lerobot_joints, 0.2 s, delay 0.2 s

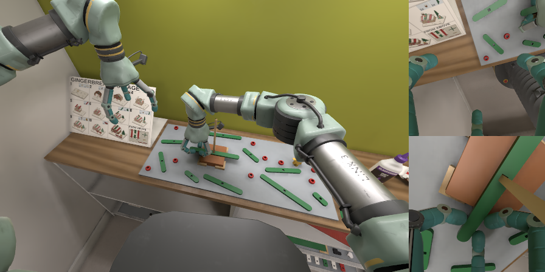R joints 87 -4 -101 65 -115 96 48, 522 79 34, -4 -1 -100, -99 14 4, 23, tips 0 -23 132, 14 11 130, -15 11 130. L joints 106 47 -87 97 -124 129 -80, 498 275 256, 0 0 -100, 10 -100 0, 116, tips 0 67 147, 57 -33 147, -57 -33 147. Torso joints 253. Base. Camera 107 10 565, 69 7 -72, 11 -99 0
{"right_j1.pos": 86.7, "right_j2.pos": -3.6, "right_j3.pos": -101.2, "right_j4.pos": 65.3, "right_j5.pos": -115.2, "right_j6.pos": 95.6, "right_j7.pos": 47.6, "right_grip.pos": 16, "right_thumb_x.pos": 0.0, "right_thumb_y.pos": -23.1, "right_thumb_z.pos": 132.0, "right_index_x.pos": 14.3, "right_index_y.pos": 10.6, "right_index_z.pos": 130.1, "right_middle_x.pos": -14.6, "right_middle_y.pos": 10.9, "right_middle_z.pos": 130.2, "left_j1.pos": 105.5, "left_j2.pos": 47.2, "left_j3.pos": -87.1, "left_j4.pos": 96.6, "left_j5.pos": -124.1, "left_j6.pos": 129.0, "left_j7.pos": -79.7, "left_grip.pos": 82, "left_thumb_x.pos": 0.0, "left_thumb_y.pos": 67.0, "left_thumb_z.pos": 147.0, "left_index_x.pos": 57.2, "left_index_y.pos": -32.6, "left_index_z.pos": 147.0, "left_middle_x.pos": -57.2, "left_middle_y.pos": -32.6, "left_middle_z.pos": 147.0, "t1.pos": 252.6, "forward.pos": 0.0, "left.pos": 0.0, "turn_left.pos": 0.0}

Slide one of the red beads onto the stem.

{"right_j1.pos": 89.1, "right_j2.pos": -9.7, "right_j3.pos": -100.1, "right_j4.pos": 63.5, "right_j5.pos": -114.3, "right_j6.pos": 98.1, "right_j7.pos": 50.5, "right_grip.pos": 28, "right_thumb_x.pos": 0.0, "right_thumb_y.pos": -28.1, "right_thumb_z.pos": 132.0, "right_index_x.pos": 23.5, "right_index_y.pos": 14.3, "right_index_z.pos": 132.0, "right_middle_x.pos": -23.0, "right_middle_y.pos": 14.6, "right_middle_z.pos": 132.2, "left_j1.pos": 95.7, "left_j2.pos": 61.2, "left_j3.pos": -83.5, "left_j4.pos": 110.3, "left_j5.pos": -126.7, "left_j6.pos": 124.1, "left_j7.pos": -59.6, "left_grip.pos": 61, "left_thumb_x.pos": 0.0, "left_thumb_y.pos": 55.9, "left_thumb_z.pos": 147.0, "left_index_x.pos": 40.8, "left_index_y.pos": -24.0, "left_index_z.pos": 146.9, "left_middle_x.pos": -40.8, "left_middle_y.pos": -24.0, "left_middle_z.pos": 146.9, "t1.pos": 252.5, "forward.pos": 0.0, "left.pos": 0.0, "turn_left.pos": 0.0}
